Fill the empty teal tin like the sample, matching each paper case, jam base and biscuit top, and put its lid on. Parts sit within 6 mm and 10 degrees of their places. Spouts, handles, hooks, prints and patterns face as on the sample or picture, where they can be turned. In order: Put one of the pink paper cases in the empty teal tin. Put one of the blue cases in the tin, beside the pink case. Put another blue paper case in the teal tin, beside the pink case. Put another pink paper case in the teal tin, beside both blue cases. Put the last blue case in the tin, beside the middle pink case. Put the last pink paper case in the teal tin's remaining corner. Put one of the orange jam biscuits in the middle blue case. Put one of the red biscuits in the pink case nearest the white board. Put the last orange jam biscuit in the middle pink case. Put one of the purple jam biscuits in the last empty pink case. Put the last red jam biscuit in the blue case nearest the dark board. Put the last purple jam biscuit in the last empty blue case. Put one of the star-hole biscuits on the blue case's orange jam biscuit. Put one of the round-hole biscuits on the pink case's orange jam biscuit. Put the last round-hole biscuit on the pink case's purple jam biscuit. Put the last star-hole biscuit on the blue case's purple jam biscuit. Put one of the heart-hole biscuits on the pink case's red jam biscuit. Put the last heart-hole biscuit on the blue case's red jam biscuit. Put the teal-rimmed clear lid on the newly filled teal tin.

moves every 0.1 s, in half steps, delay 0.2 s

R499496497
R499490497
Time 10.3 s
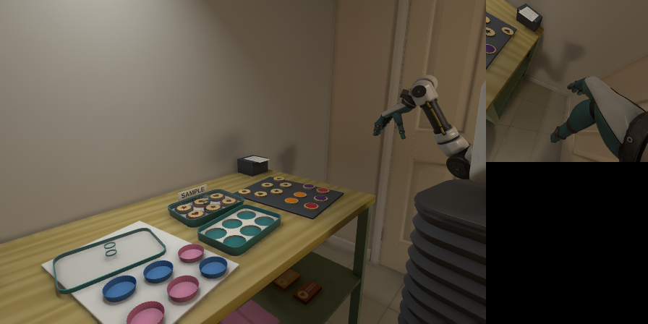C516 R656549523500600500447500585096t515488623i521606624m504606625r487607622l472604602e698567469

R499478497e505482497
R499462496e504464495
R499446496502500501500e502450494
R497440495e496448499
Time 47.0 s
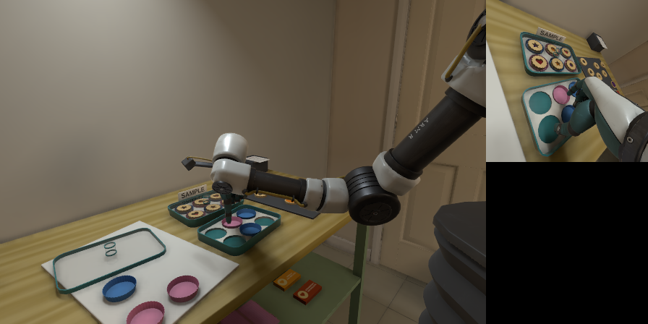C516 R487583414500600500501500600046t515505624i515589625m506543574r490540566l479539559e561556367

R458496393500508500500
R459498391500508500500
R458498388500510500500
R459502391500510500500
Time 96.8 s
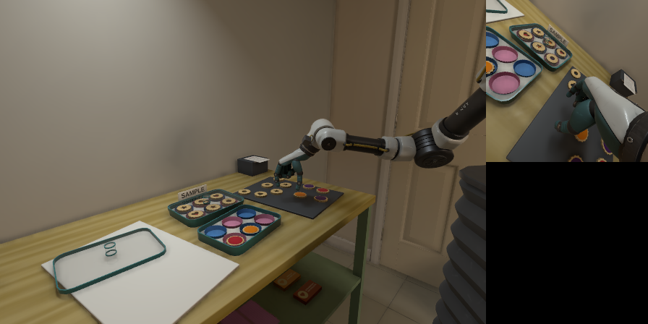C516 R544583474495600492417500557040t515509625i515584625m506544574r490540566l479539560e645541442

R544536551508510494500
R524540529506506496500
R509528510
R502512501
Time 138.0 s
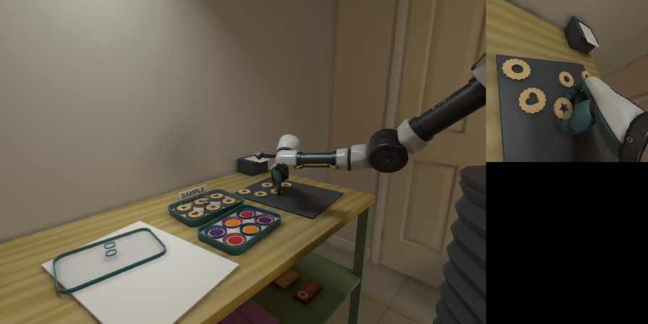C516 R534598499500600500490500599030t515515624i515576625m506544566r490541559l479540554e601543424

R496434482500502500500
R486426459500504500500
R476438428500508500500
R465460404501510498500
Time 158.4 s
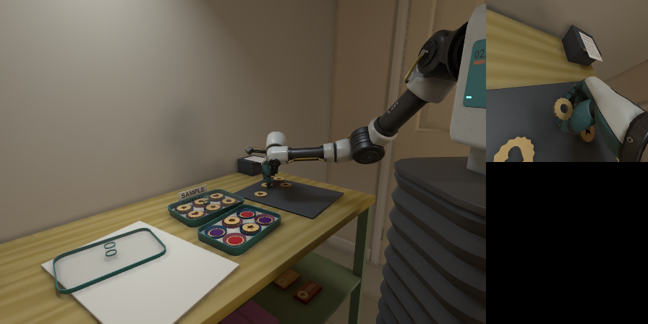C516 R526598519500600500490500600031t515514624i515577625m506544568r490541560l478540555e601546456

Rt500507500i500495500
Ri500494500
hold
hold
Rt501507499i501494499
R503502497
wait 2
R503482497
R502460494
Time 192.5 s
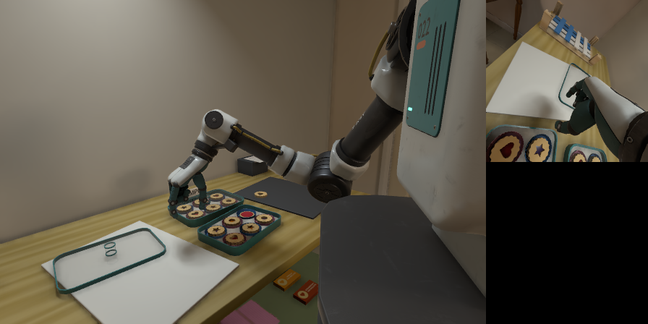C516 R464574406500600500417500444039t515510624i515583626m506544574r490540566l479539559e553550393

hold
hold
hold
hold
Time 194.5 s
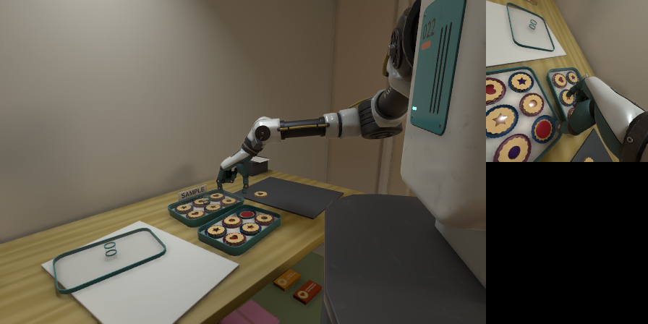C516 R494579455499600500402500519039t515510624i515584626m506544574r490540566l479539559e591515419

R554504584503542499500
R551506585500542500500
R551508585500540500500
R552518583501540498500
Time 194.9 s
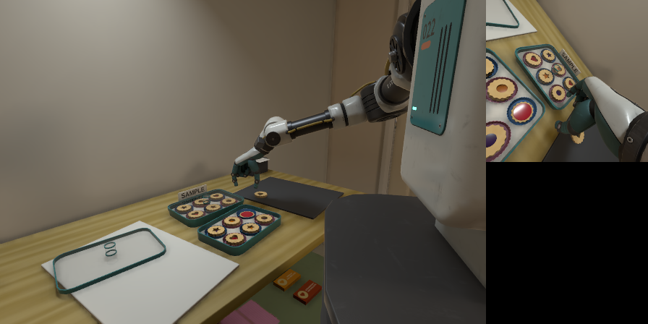C516 R505581473500600500412500547039t515510624i515584626m506544574r490540566l479539559e592509420

R551528579503538499500
R536542555502528501500
R521548530502516501500
R508534509501508498500
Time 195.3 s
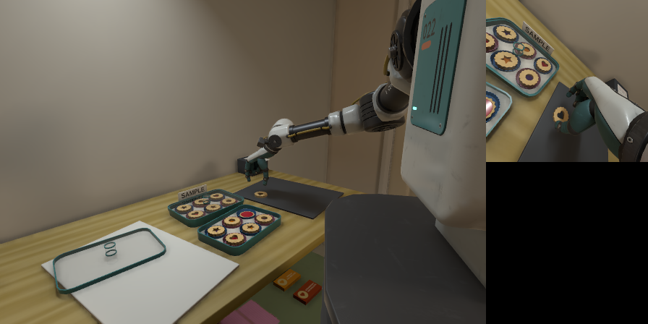C516 R516585491499600500428500570039t515510624i515584626m506544574r490540566l479539559e588520417

R501514498
R499502496
hold
hold
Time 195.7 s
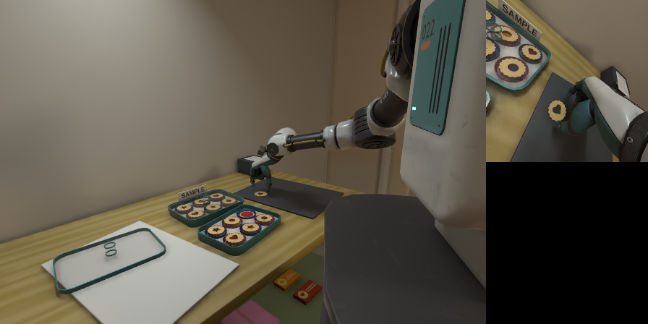C516 R517592493500600500432500573039t515510624i515584626m506544574r490540566l479539559e585526415

hold
hold
R499494496
R497494495
hold
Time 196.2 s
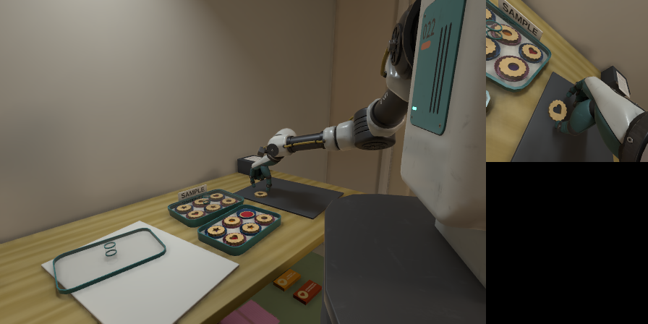C516 R517592493500600500432500573039t515510624i515584626m506544574r490540566l479539559e585526415

hold
hold
R499506496
R499516496
R499522496
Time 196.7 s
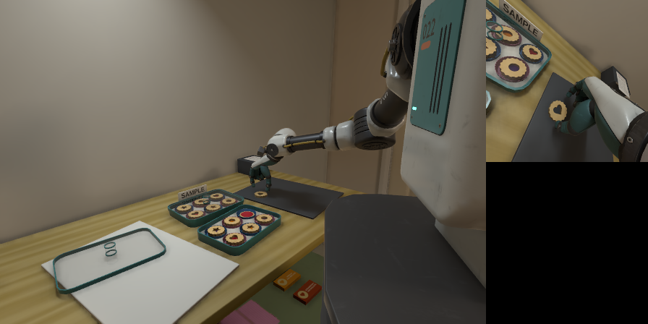C516 R517593493500600500432500573039t515510624i515584626m506544574r490540566l479539559e584526414

R499520496
R499516496
R499510496
R501504496
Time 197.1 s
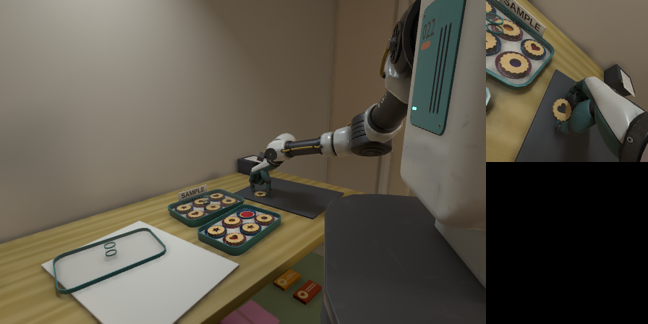C516 R517598493500600500432500573039t515510624i515584626m506544574r490540566l479539559e582530413

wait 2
Rt500499500
hold
Rt500511500i500489500
Rt500504500i500497500r500500499
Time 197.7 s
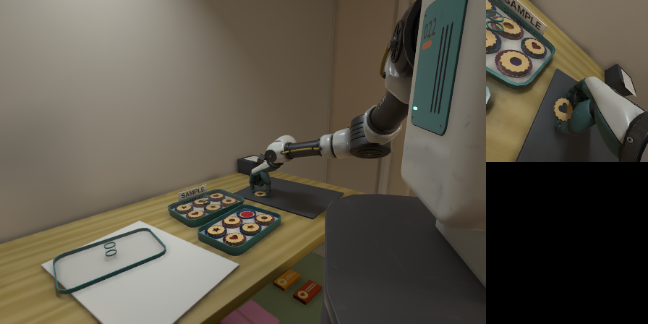C516 R517598493500600500432499573039t515510624i515584626m506544574r490540566l479539559e581531413

Rt500506500i500494500m500500497r500500497l500501498
Rt500506499i500494499l501500497
Rm500500497r500500497l501500497
Rm500500497r500500497l501500498
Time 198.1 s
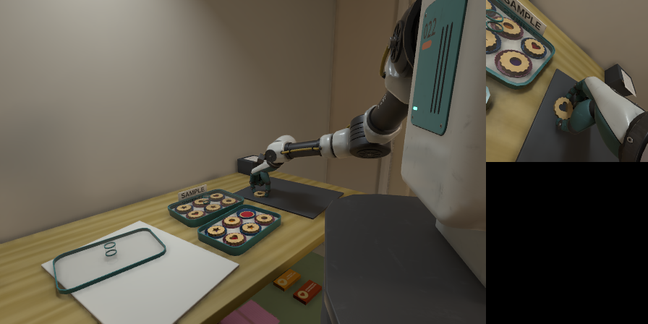C516 R517598493500600500432500573031t515516624i515579626m506544572r490540564l479539557e581531413

Rt501506500i501494500m500500497l500501498
Rm500500497r500501497
Rm500500497l500501498
hold
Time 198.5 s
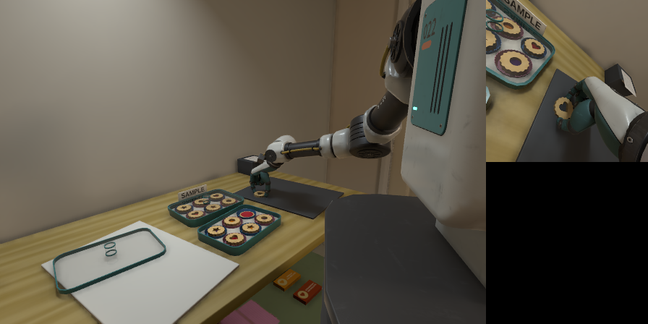C516 R517598493500600500432500573029t515517624i515578625m506544568r491540561l479540555e581531413

hold
hold
R499484496
R500464494
R498436489500506500500
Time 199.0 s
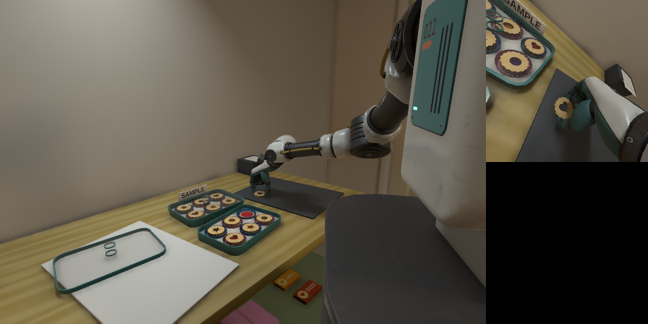C516 R517597493500600500432500573029t515517624i515578626m506544566r491541559l479540553e582530413

R496426475500512500500
R489436458500522500500
R481458443500530500500
R478478435500536500500
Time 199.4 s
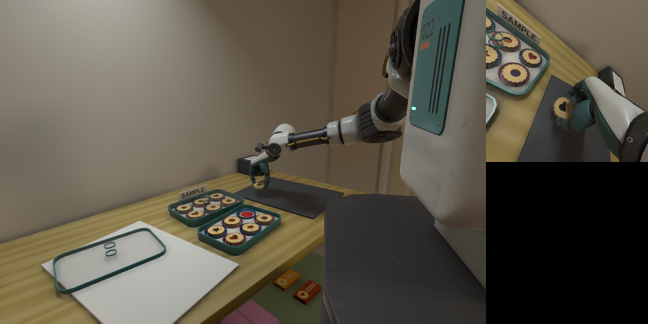C516 R516585489500600500438500579029t515517624i515578626m506544566r491541559l479540553e591518417

R478488433500538500500
R478496433497540501500
R479498436499540502500
R478498433500540500500t499507499i500493499r499501499
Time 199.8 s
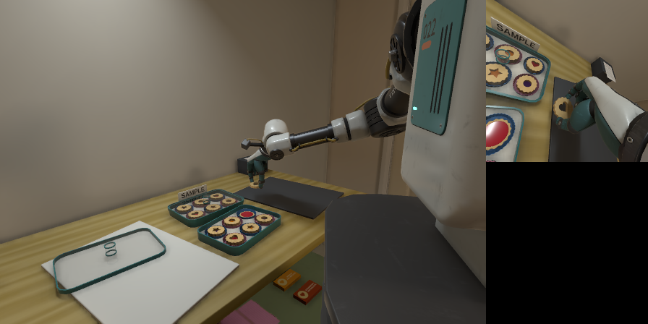C516 R511583476500600500461500592029t515517624i515578626m506544566r491541559l479540553e593521415

R478496433501538498500
R476498433498538499500
R478500435498538499500
R481506439500536500500
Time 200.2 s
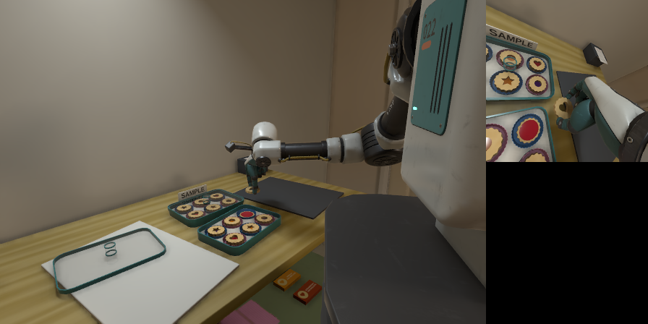C516 R507582462499600500488500599029t514517624i515578625m506544566r490542559l479540553e585539405

R482512441501534498500
R486524455499526497500
R489530469498516499500
R496524486500508500500
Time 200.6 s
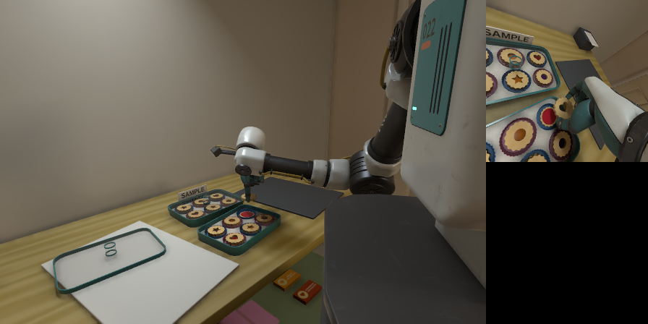C516 R503585451500600500512500599029t514517624i515578625m506544566r490542559l479540553e573553392

R499512496
Rt501507499
hold
hold
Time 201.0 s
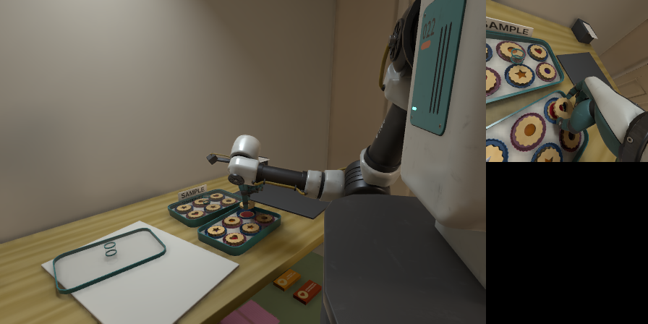C516 R503589450500600500515500599029t514517624i515578625m506544566r490542559l479540553e571555389

R498506499
R496514499501498498500
R496520499
R496518499
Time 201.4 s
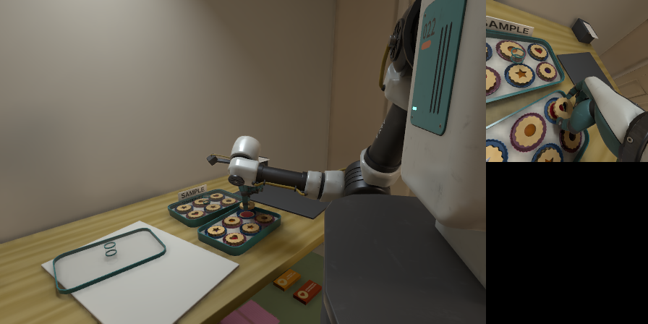C516 R502591450500600500515500599029t515517624i515578625m506544566r490542559l479540553e570556388

R498516499
R500510500
hold
R501498498
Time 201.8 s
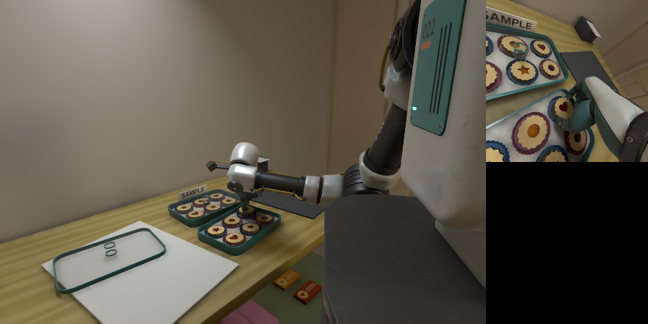C516 R502595450500600500514500599029t515517624i515578625m506544566r490542559l479540553e569557387

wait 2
Rt500503500i500497500
Rt499500500i500499500
Rt500498500i500502500
Rt500496500i500504500
hold
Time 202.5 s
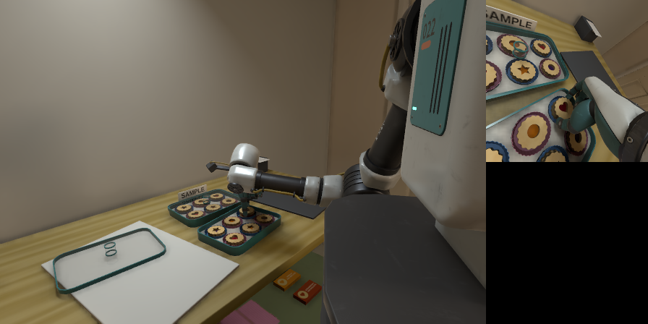C516 R502595450500600500514500599030t514516624i515578626m506544566r490542559l479540553e569557387

Rm500500502r500499501l500500501
Rm500500505r500498503l500498502
Rm500500506r500498504l501498503
R499486497m500500505r500498503l501498503
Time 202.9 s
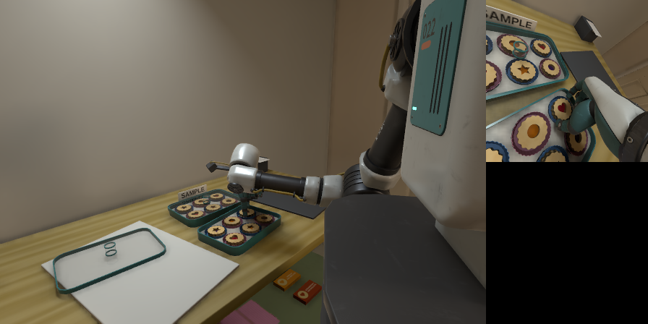C516 R502595450500600500514500599035t514512624i515582626m506544567r490541559l478540554e569557387

R499470497m500500503r500500502l500500502
R492456493500498500500m500500502r500500502l500500502
R474446483500492500500r500500502
R450450468500486500500r500500502l501500502
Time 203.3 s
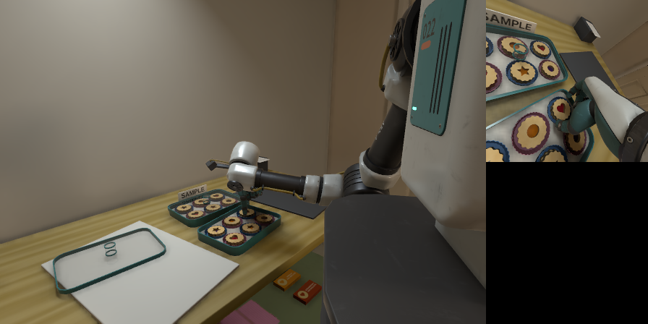C516 R502591450500600500514500599036t514512624i515582625m506544573r490539563l479538557e569556388

R425464453500478500500
R409480444500474500500r500501501l500501501
R404490440500472500500r500501501
R402496439500472500500
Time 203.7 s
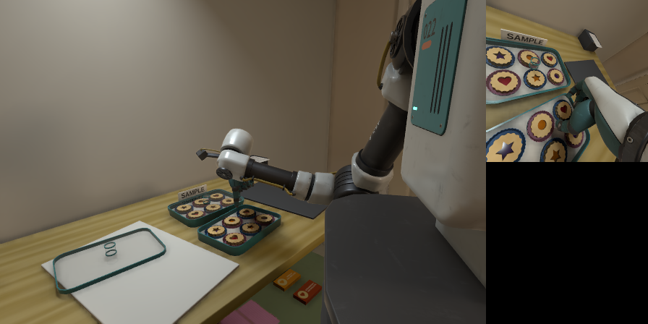C516 R491583443500600500503500600036t514512624i515582625m506544574r490540565l479538559e557559381

R404498440500472500500
R405498443500472500500
R406496441499470502500
R406496441499470502500
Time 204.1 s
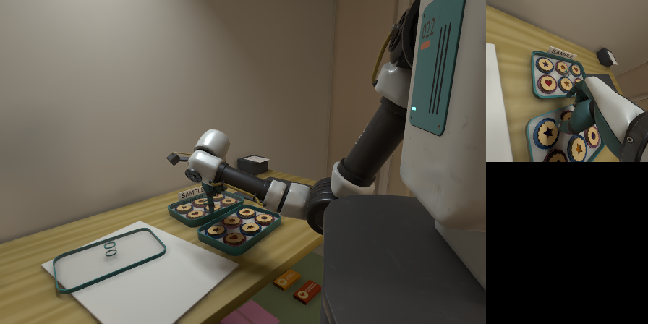C516 R470583431501600500483500599036t514512624i515582625m506544574r490540566l478539560e540559369

R406496441501472503500
R406496441502472501500
R406496441500472500500
R406496441499472502500
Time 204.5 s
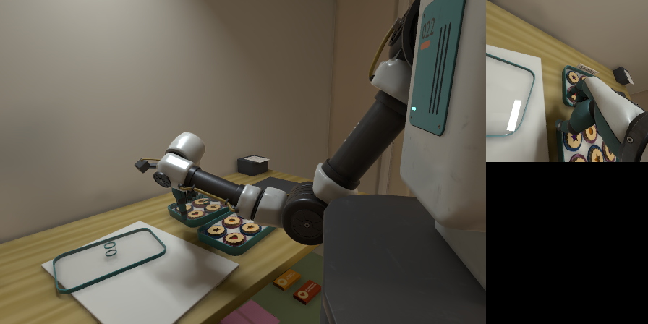C516 R451583419500600500463500593036t514512624i515582625m506544574r490540566l478539560e527555359

R406498441499472502500
R408498441499472502500
R410498442499474502500
R420502450501476503500
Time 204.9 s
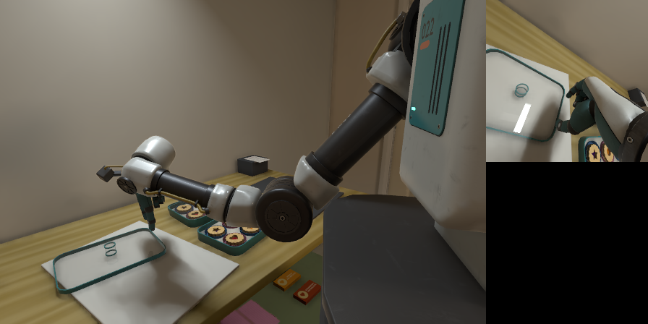C516 R431583407501600500445500583036t514512624i515582625m506544574r490540566l478539560e514548353

R438506460502482501500
R462508475500488500500
R486506487
hold
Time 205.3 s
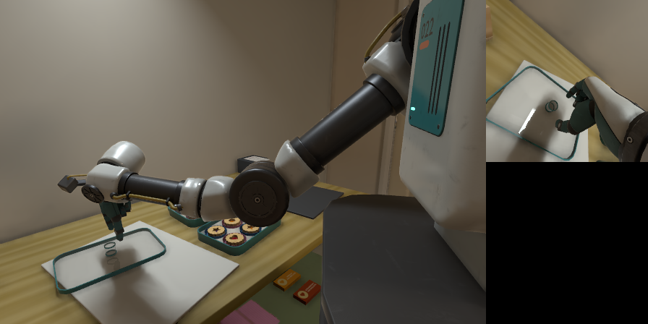C516 R415584398501600500433500574036t514512624i515582625m506544574r490540566l478539560e506539351

R503500499
hold
hold
hold
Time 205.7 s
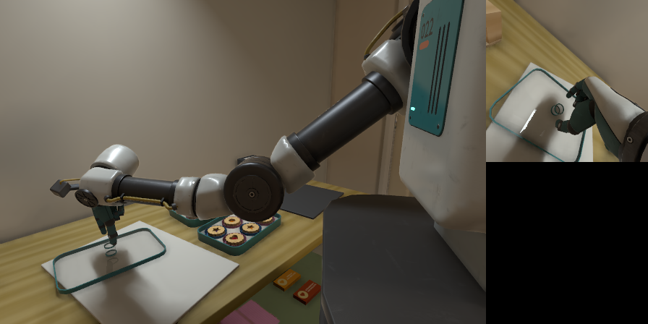C516 R414586397501600500432500573036t514512624i515582625m506544574r490540566l478539560e506539351

hold
hold
R504496499
hold
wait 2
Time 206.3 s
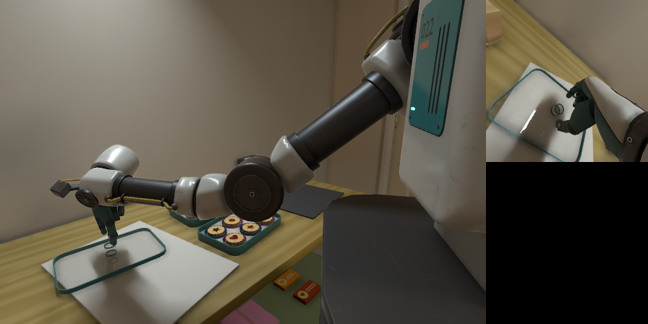C516 R414586397500600500432500573036t514512624i515582625m506544574r490540566l478539560e506540351

Rt501499500i501501500m500500501
Rt500494501i502507501m499501512
Rt500486501i505512501m498510532
Rt500480499i506519499m499538546
Rt501482498i506517498m501559537
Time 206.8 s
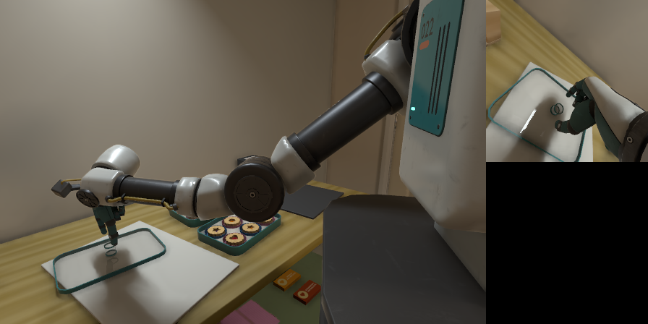C516 R414586397500600500432500573046t515506625i517589626m506544588r490540566l478539560e506540351

Ri505511498m502544518
Rm502525502
Rm500511500
Rm500508500
